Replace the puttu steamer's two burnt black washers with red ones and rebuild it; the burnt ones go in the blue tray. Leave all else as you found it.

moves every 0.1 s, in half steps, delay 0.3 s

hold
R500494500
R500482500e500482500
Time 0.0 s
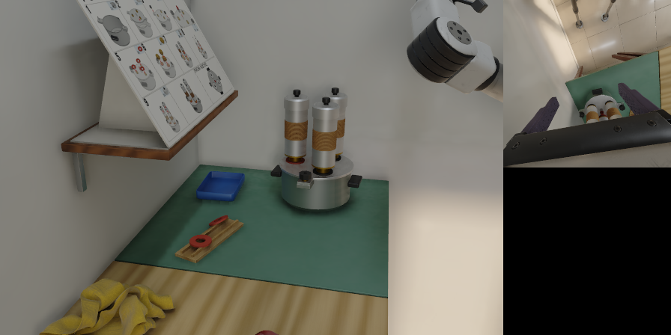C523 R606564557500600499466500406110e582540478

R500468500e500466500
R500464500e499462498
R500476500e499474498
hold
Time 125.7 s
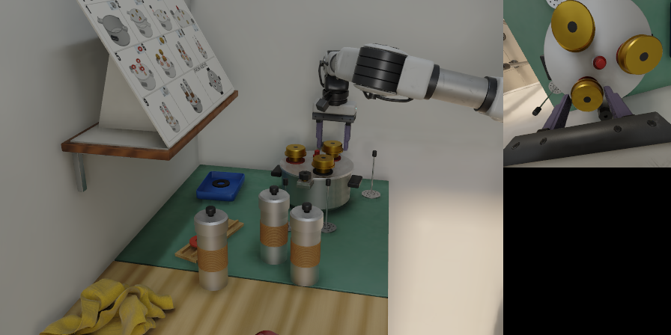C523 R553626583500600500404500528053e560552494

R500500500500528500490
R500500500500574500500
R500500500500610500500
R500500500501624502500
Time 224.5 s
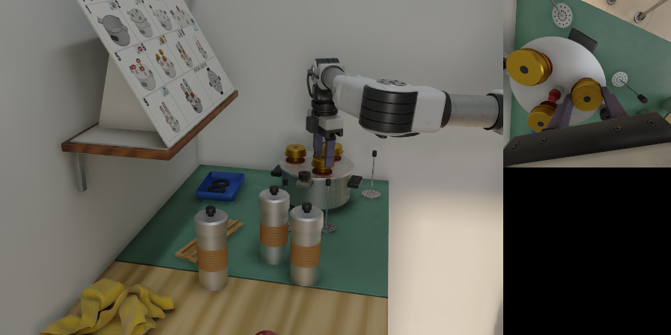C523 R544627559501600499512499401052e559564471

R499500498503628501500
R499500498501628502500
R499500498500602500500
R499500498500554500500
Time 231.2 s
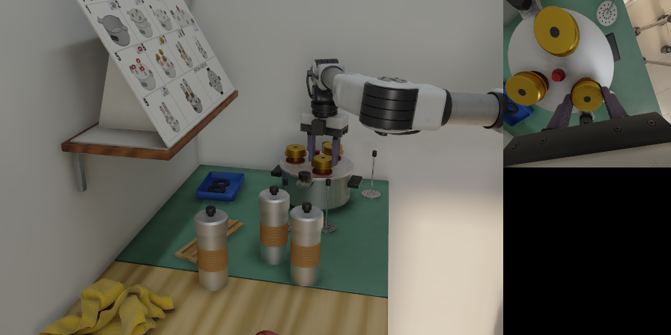C523 R544627559502600499582498443053e559563471

R499498498502540504500
R499498498502540504500
R499498498502540504500
R499498498502538504500
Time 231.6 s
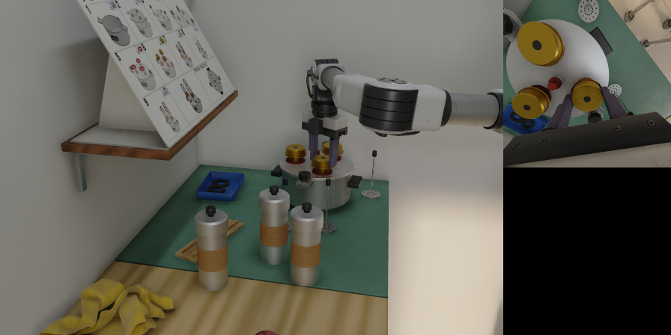C523 R544627559502600499563498422053e559563471

R499498498501532502500
R500500500499488498500
R503500501499478498500
hold
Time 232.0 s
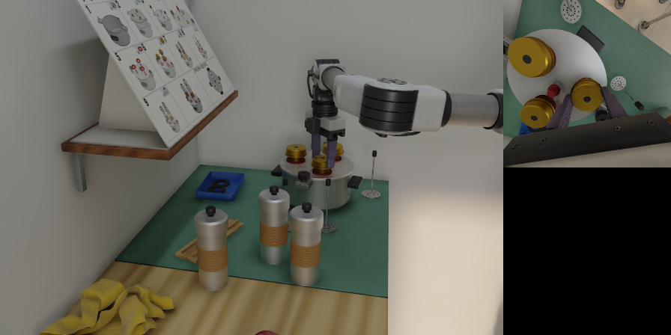C523 R544627558500600499543499410053e559563470

hold
hold
R501500502499498498510
hold
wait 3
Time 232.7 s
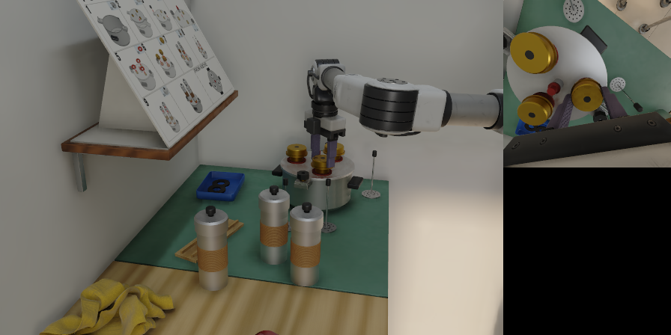C523 R544627558501600499551499414053e559563470

hold
R502486499
R502460499
R488444488500508500500
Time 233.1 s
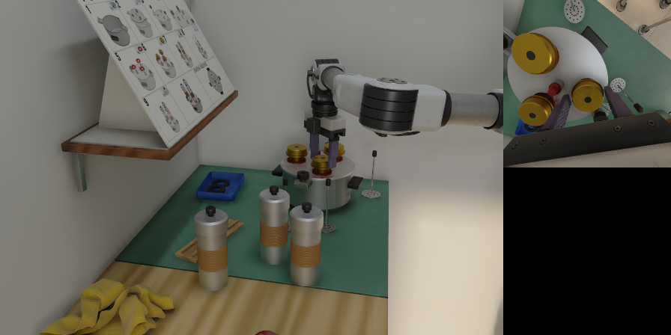C523 R544627559501600499551498414063e559563471

R467444467501520502500
R444460443501534502477
R426480424500544500500
R416496416500548500500
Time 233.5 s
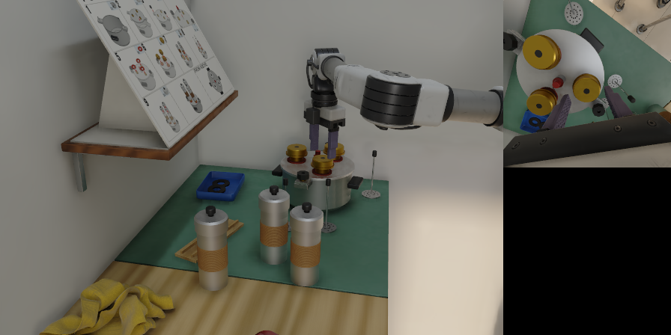C523 R542618556501600499546499411063e560559469

R416502416501548502500
R431510429501542502500
R452522450500532500500
R474524473498518501500
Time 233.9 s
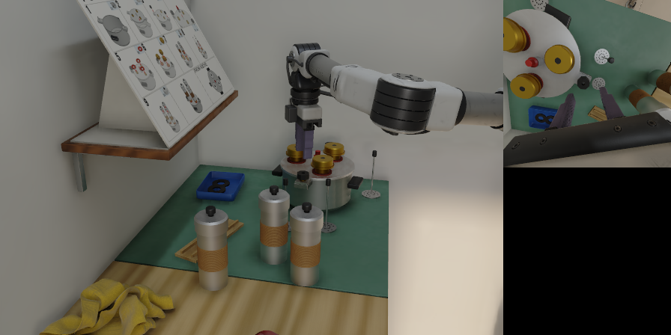C523 R526615540501600500516500401040e563560458

R489514490499508503500
hold
R500500500500500500500
R500500500
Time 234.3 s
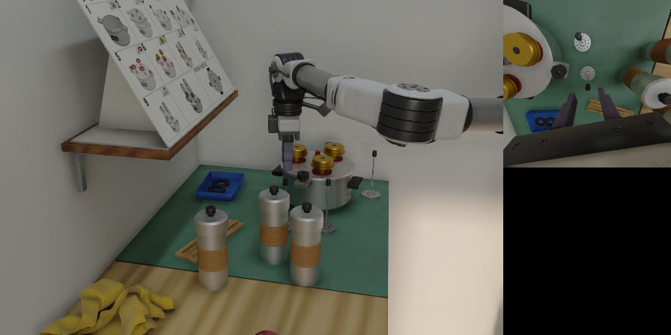C523 R519619533500600500500500400040e563562455

R500504500
R501520502
R500538500
R500548500
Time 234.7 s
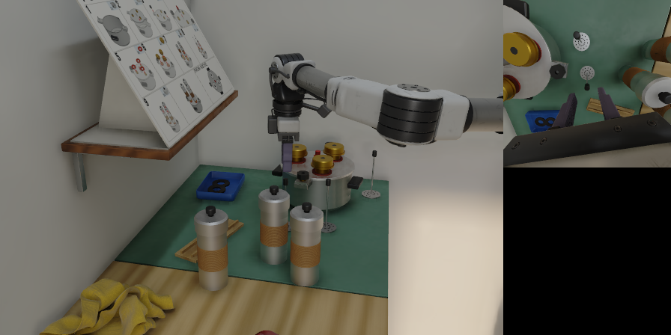C523 R519619533500600500500500400040e563562455

R502546499
R502536499
R500526500
R498514501
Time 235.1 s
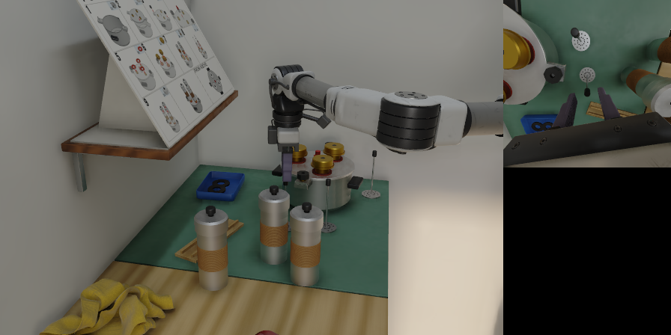C523 R519628533500600499500499400040e563566455

hold
hold
R502500499500500500460
hold
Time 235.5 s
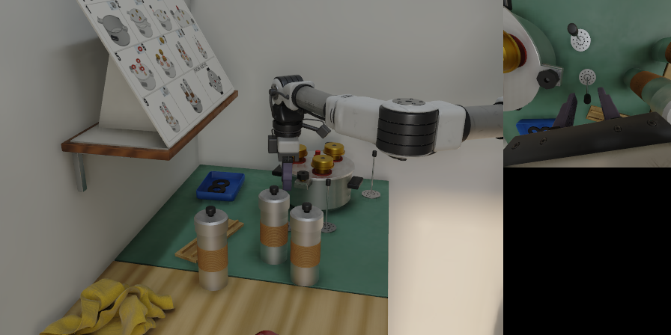C523 R519631533500600499500499400040e563568455

R500500500
hold
hold
hold
R500498500
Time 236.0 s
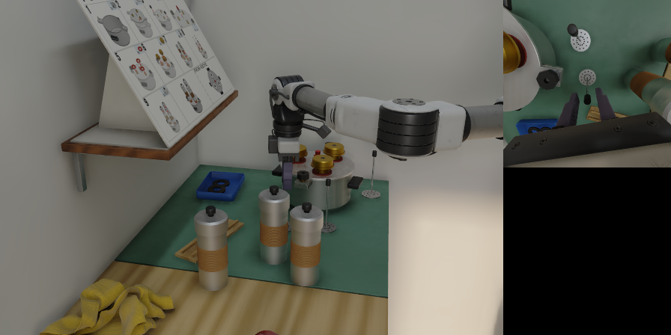C523 R519631533500600499500499400017e563568455

R500492500
R500484500
R500480500
R500480500
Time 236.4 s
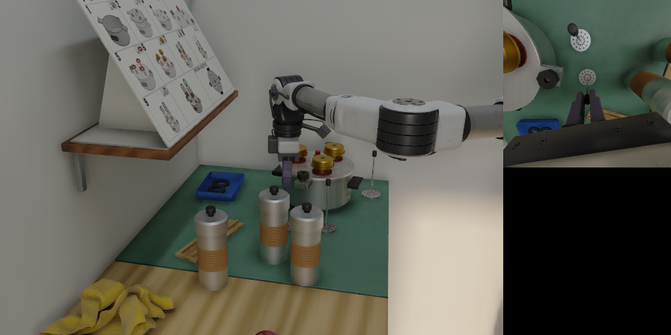C523 R519631533500600499500499400011e563568455

R500488500
hold
hold
R500468500
